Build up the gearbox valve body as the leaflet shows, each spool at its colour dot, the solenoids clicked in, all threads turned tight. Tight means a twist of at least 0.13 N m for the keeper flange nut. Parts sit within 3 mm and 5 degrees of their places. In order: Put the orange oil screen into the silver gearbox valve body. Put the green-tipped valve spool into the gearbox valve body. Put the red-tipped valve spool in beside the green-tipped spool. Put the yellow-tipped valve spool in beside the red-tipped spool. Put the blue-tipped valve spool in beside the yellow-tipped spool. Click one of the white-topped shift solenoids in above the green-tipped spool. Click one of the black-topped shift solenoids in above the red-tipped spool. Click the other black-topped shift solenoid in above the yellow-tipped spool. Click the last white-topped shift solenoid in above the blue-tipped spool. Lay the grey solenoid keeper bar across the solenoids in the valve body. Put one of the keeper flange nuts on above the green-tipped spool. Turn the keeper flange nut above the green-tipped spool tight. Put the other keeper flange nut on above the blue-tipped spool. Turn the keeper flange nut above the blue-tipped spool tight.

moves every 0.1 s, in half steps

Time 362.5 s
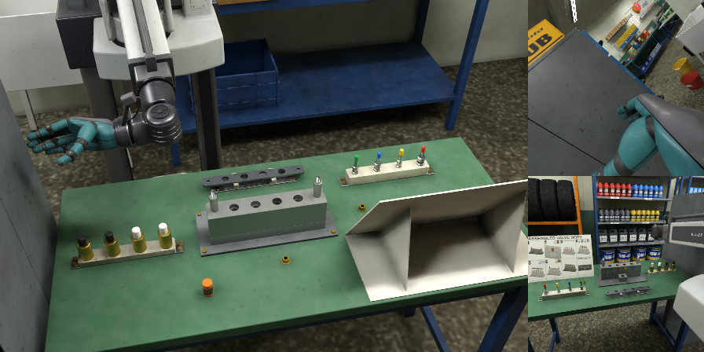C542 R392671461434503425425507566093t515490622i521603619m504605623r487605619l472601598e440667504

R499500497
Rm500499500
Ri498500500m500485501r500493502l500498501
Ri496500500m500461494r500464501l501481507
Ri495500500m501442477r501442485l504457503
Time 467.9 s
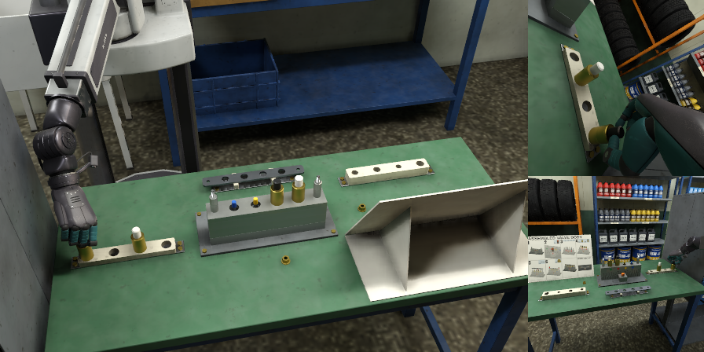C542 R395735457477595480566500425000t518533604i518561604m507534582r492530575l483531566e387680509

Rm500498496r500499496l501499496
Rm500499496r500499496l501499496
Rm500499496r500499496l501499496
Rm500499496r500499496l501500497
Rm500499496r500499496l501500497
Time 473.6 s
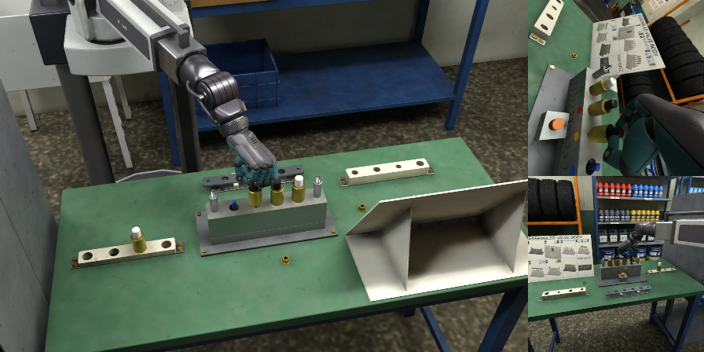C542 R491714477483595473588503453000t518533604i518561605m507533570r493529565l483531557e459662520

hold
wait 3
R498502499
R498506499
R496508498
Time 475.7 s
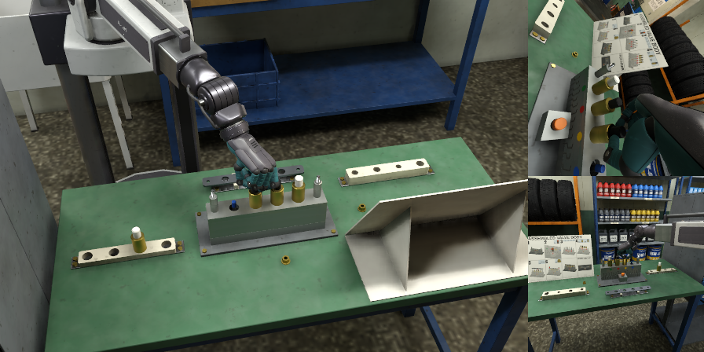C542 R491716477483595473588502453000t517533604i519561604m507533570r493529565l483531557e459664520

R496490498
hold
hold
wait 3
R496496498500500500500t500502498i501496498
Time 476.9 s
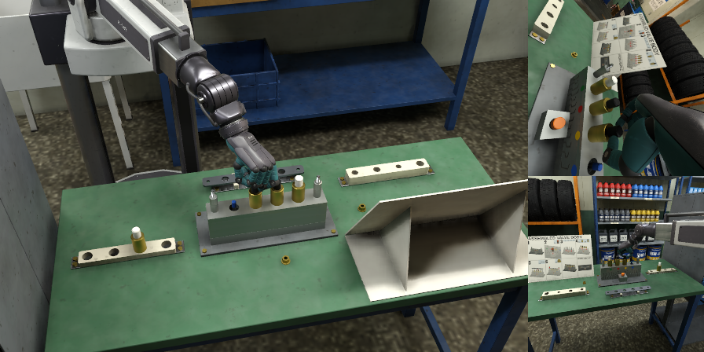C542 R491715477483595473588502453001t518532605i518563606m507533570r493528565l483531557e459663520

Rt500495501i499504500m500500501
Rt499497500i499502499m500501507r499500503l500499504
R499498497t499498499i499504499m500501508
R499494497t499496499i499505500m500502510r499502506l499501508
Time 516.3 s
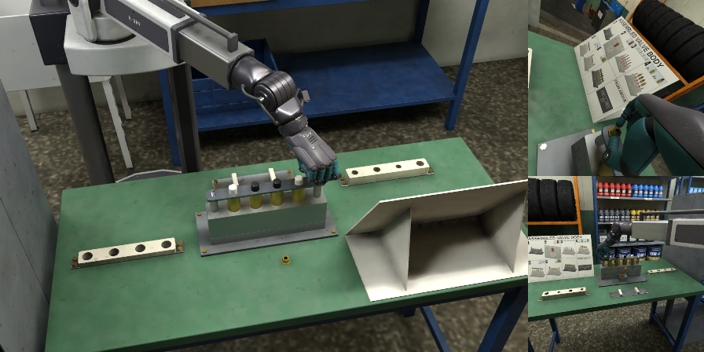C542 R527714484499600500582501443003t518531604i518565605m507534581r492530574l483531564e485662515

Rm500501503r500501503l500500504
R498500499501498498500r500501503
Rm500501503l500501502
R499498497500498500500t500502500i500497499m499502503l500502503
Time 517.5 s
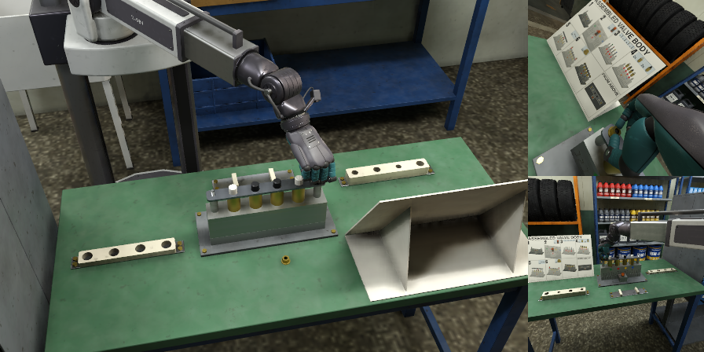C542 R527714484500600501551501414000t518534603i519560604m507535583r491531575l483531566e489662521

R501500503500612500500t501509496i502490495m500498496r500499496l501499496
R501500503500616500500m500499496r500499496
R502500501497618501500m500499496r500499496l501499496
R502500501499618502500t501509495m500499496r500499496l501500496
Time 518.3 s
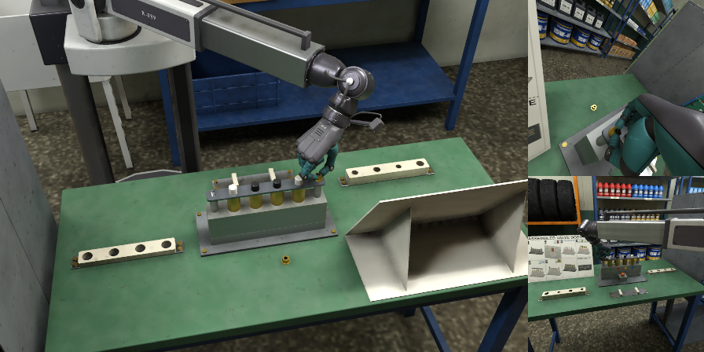C542 R527714486501600499418500443000t517535604i519560604m507532573r492528567l483530558e526662519

Rm500500497r500500497l500501499
hold
Rt501507496i501493496
R499502497500508500500t500502499i500497499m500500501r500499500
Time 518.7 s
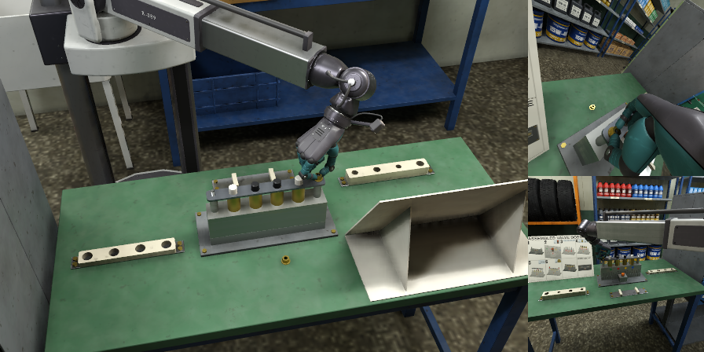C542 R527714486500600499417500445000t518535604i519560604m507532571r492528565l483531557e527662519

Rt500499500i500501500r500500501l500499501
R499502497502476501500
R497500496502436501500t500499500i500501500
R496498495500406500500t500498500
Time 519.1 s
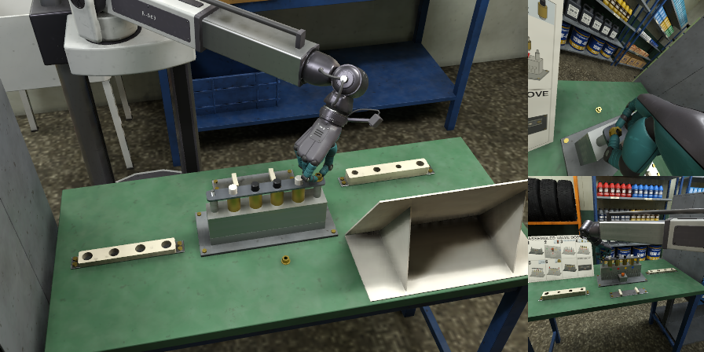C542 R527714485500600501436500423000t518534604i518562605m507532572r492528567l483530557e523662522

R497498496500388500500t500497500i500502500
R497498496498382499500t500497500i500502500
R496498495498382499500i500502500
R497498496498384499500m500501505r500500503l500500502
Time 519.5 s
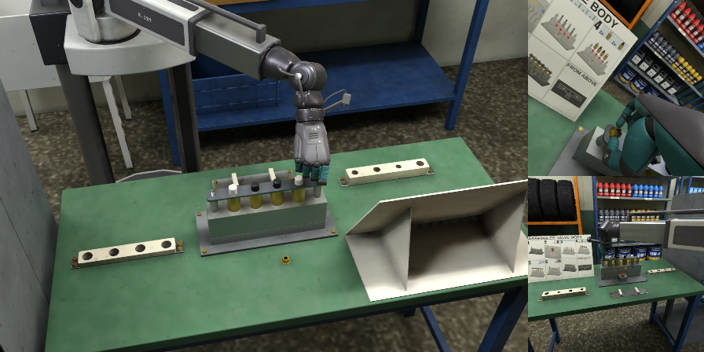C542 R527714485499600501518501402002t518530604i518564605m507532572r492528567l483530558e502662527

R498498495498388499500t500501500m500502509l500500505
R497498494499390497500m500502509r499503506l500501510
R497500492499394497500m500503509r500501504l500502510
R499498493500426496500m500501503r500501503
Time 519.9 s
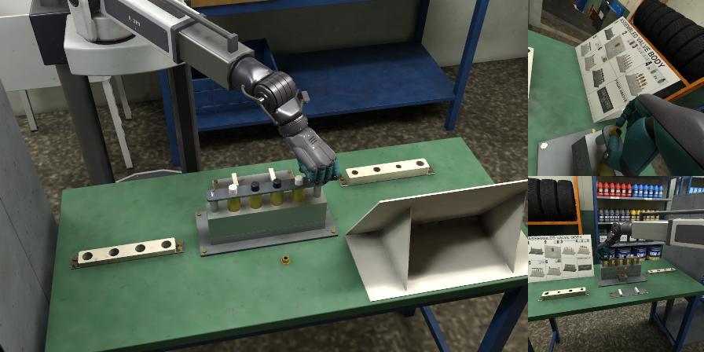C542 R527714484499600500583501444003t518531604i518565605m507534583r492530574l482531567e486662516

R500496496500468496500m500501503r500501503l500502504
Rm499501503r500501503l500501502
Rl500501502
Ri500499500m500502502l500500502
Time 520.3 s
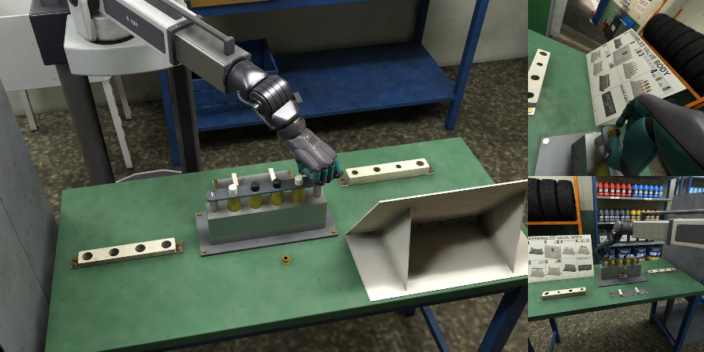C542 R527714484500600500587500450003t518531604i518565605m506535586r492531577l482532569e484662513

R499500497500494500500t500504500i500496500m500501501
R499500497500488500500t500505500i500495499
R498500499501488498500i501495499
R498498499501496498500t500498500i501495499
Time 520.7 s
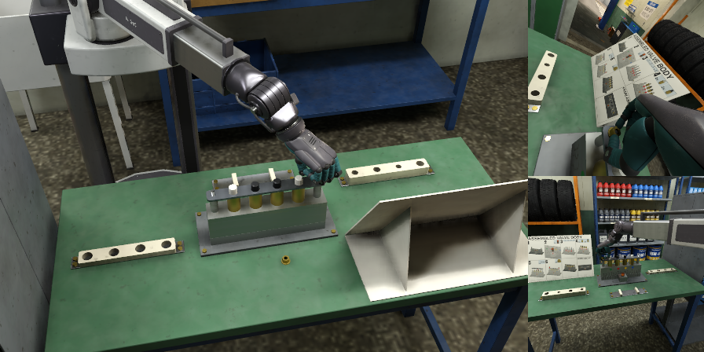C542 R527714484501600500590499456000t518534605i519561605m506536587r492531578l482532570e484662511

R499500497502524501500t500500498i500497498
R498500499502558501500t501505496i501494496m500499496r500499497l501500497
R496500503500584500500t501510495i501492495m500498496r500499496l502499496
R496498503501600498500m500498496r500499496
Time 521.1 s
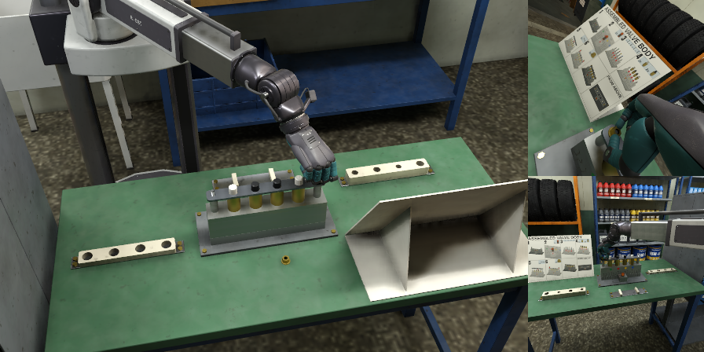C542 R527714484500600501560501420000t518534604i519560604m506535584r492530575l483531567e488662519

R498498504501608498500t501510495i502491495m500498496r500499496l502500496
R499500502500614500500m500498496r500499496l502500496
R499500502497618501500i502490495m500499496r500499496l501499496
R501500503497620501500m500499496r500499496l501499496
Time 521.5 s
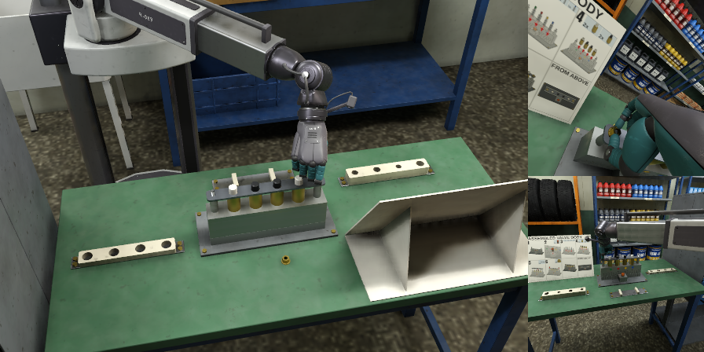C542 R526714485501600501479501402000t518535604i519560604m506533579r492529571l484530562e505662527

R502500501499622502500m501499496r500499496l500499496
R502500501502620501500m501499496r500499496
R501500498501592503500i502490494m500499496r500499496l500500498
R501500498501546503500
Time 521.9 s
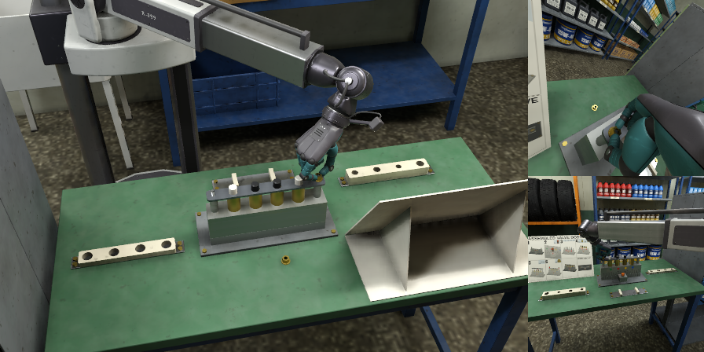C542 R527714485501600499418500443000t517535604i519560604m507532574r492528567l483530558e526662520

Rm500500497r500500497l500501499
hold
hold
R499500497500508500500t501505497i501495497
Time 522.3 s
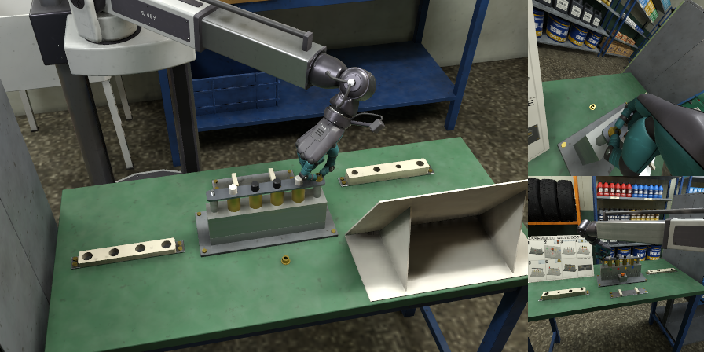C542 R527714486500600500417500445000t518535604i519560604m507532572r492528565l483531557e527662519

Rt500499500i499500500m500500501r500500501l500500501
R499500497500476500500i500501500
R497500496501436503500t500499500
R496500495499406502500t500499500i500501500
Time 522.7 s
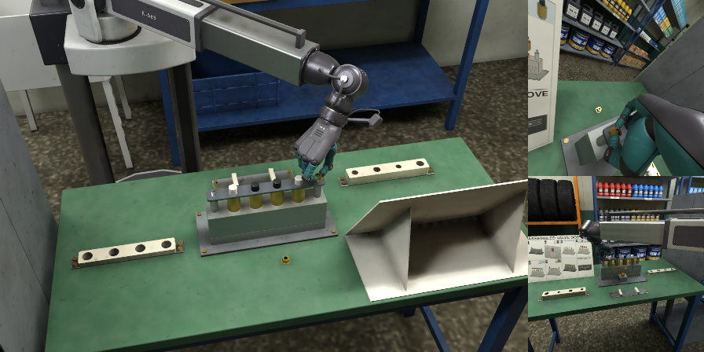C542 R527714485500600500436500424000t518534604i519562605m507532573r492528566l483531558e524662522

R497500496500388500500t500498500i500501500
R496498498498382499500t500496501i500502500
R496498495498382499500t500497500i500502500
R497498494498384499500t500499500m500500503r500500502l500500502
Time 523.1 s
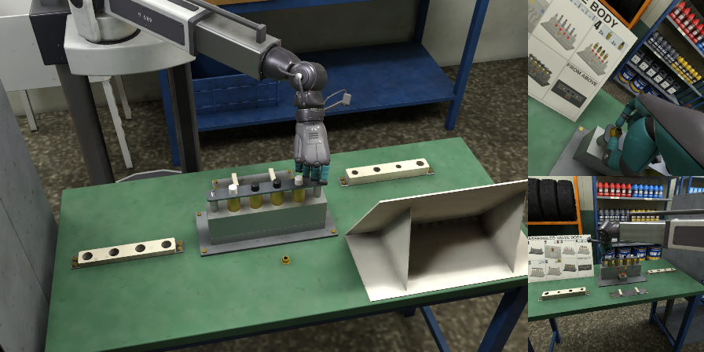C542 R527714485499600501518501402003t518530605i519564605m507532573r492528567l483531558e502662527

R497498494498386499500t500501499m499502508r500500503l500500505
R498498495499392497500i499500500m499502509r499503506l500500504
R499498493499394497500m499503509r499502507l500501508
R499498493499426497500m500503506r499501504l500501505
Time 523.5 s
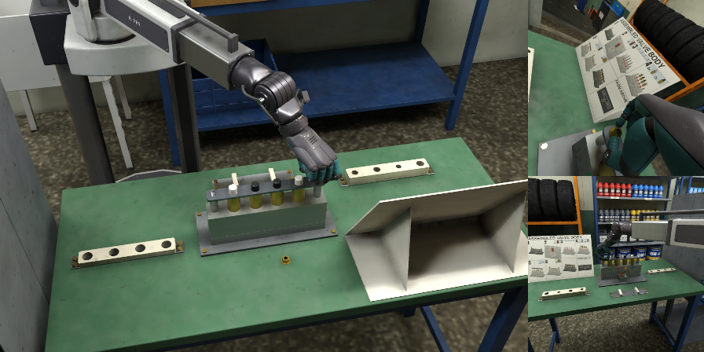C542 R527714484499600499583501444003t518531604i518565605m506534583r492530574l483531565e486662516

R498496495500468496500m500501503r500501503l500501507
Rm500501503r500501503l500501505
Rm500501502l500501502
Ri500499500l500501502
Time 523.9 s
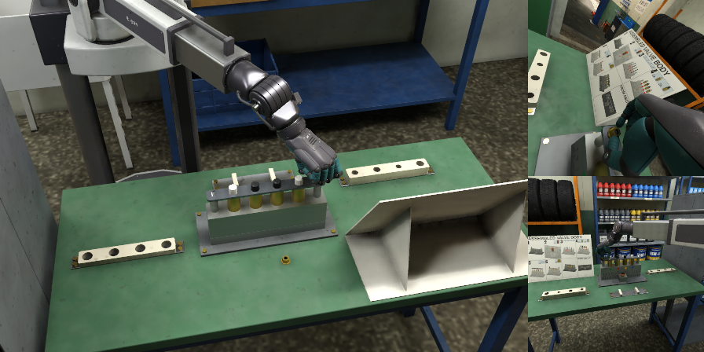C542 R527714484500600500587500450004t518531604i518565605m506536586r492531578l482532569e484662513

R499500497500494500500t500504500i501496499
R499500497500488500500t500505500i501495499
R498500499500488500500i501495499
R498500499500496500500t500498500i500495499
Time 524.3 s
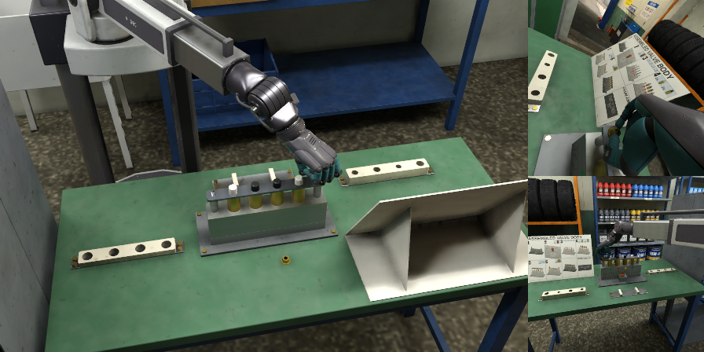C542 R527714484500600499590500456000t518534604i519561605m506536587r492531578l482532570e484662512

R496500498502524501500t500501498i500497498
R496500498503558499500t501505497i501494497m500499496r500499497l501500498
R496500503501584498500t501510496i502492495m500498496r500499496l501499496
R496500503500600500500t501509496m500498496r500499496
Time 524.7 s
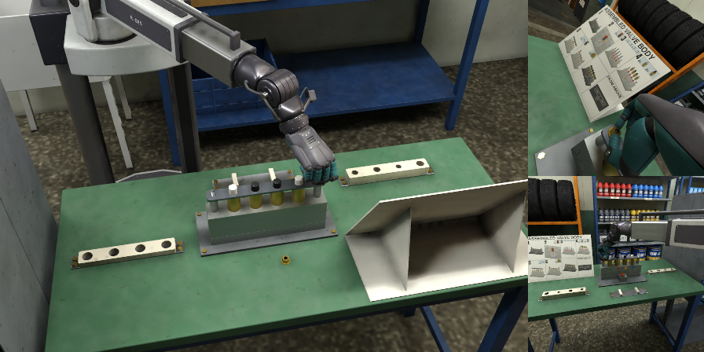C542 R527714484500600501560501420000t517534603i519560604m506535583r492530575l483531567e488662519

R498500504500608500500t501510495i502490494m500498496r500499496l501499496
R499500502498614499500m500498496r500499496l501500496
R499500502498618499500m500499496r500499496
R500500500500620500500m500499496r500499496l501500496
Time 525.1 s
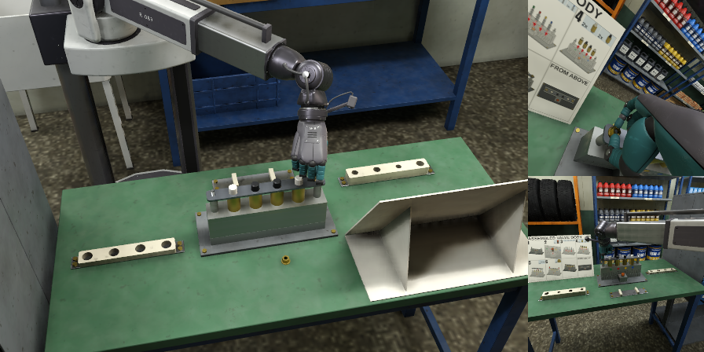C542 R526714485501600501478501402000t518535604i521560604m506533579r492529571l483531562e505662527

R502502501499618502500t501509495m501499496r500499496l501500496
R502502501501620503500m501499496r500499496
R501502498501594503500m500499496r500499496l500500497
R499502497501546503500
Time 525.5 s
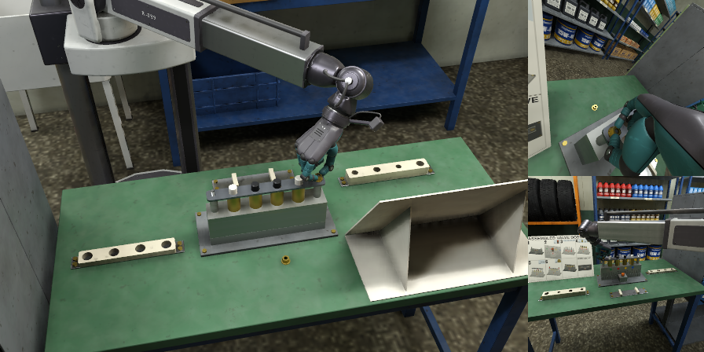C542 R527714486501600500418500443000t517535604i521560604m507532574r492528567l484531558e526662520

Rt502509495m500500497r500500497
hold
hold
R499502497500508500500t501505497i500495497
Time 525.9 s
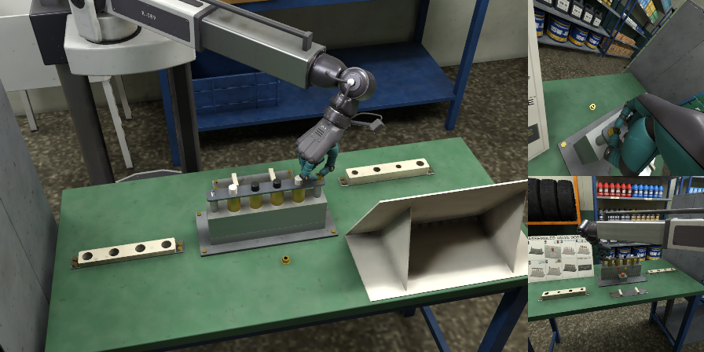C542 R527714486500600500417500444000t518535604i521560604m507532571r492528565l483531557e527662519

R499502497500510500500t499500500i500501500m500500501r500500501
R499502497500478500500t500499500
R497500496500436500500
R496500495499406502500t500498500i500501500
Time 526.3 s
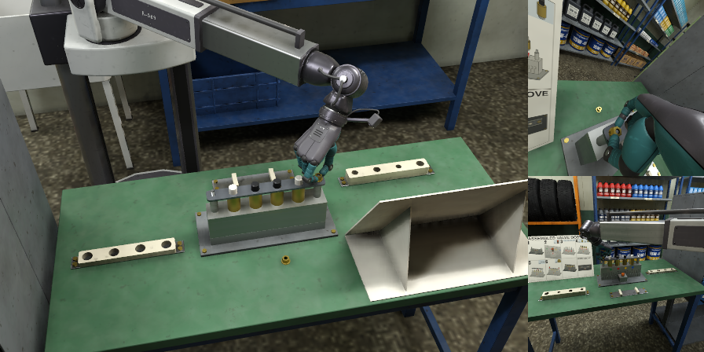C542 R527714485500600500436500423000t518534604i520562605m507532572r492528566l483531557e523662522

R497500496499388502500t500498500
R497498496498382499500t499497500i500502500
R496498495498382499500t499497500
R497498494498384499500t500499500m500500503r500500501l500500502
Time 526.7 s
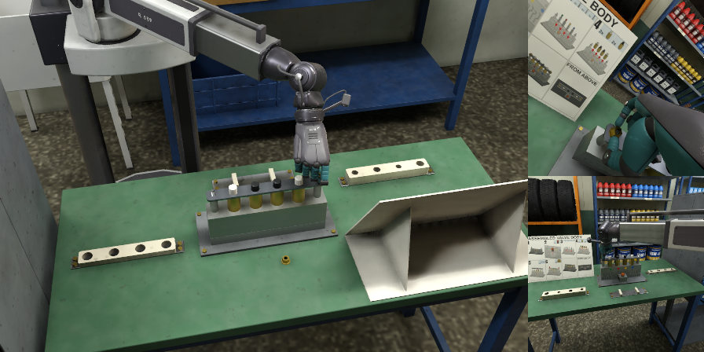C542 R527715485499600501518501402002t517530604i520564605m507532572r492528567l483531557e502662527

R498498495498386499500i499501500m499502508r500500503
R498498495499390497500t500501500i498500500m499502509r499503506l499500509
R497498492499394497500m500503509r499502506l499500506
R499496493499424497500m500503507r500501503l499501506
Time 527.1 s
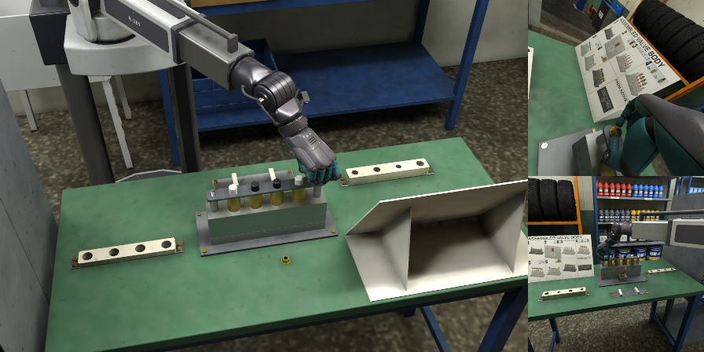C542 R527715484499600499582501443003t517531604i519564605m507534583r491530573l482531564e486662516

R501496494500468496500m500501503r500501503
Rm500501503r500501503l500501502
Rl500501502
Rt500501500r500501503l500501505
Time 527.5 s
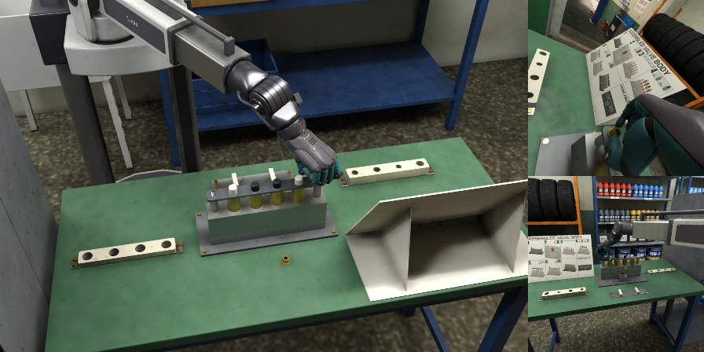C542 R527714484500600500586500450004t517531604i518564605m507536587r492531576l482532567e484662513

R498498499500494500500t500504500i500496500
R498498499500486500500t500505500i500495499
R499500497500488500500i500495499
R499500497t500499499i500499499
